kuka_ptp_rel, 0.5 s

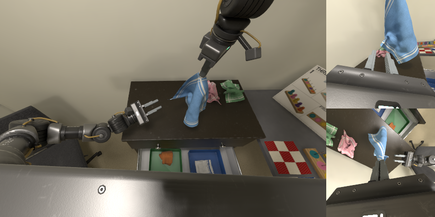R joints 126 24 -101 117 -71 26 134, 458 -121 764, 8 11 -99, -80 60 0, 2. L joints 41 42 -97 108 33 8 -159, 473 45 542, 49 -87 12, -77 -49 -41, 26. Torso joints 933. Base. Camera 120 3 1052, 54 2 -84, 4 -100 0

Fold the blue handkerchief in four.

R: PTP_REL {A1 -0.04, A2 0.03, A3 -0.05, A4 -0.08, A5 0.00, A6 -0.01, A7 -0.12}
R: GRIP(0.2)
L: PTP_REL {A1 3.70, A2 -0.39, A3 -0.47, A4 -0.67, A5 -4.55, A6 0.73, A7 2.56}
